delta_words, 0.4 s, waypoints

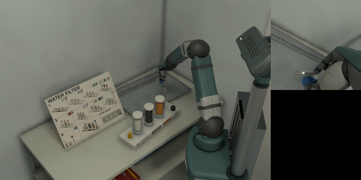R 151 1196 1672, 0 100 0, -27 0 96, 11, tips 16 29 124, 16 66 125, 7 45 63. Base. Camera 1378, -1 61 79, 100 1 0

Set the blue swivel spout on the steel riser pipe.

R right 11 up 39 near 76 ccw 1 close 11t501513496i501488497m500500500 B501500500
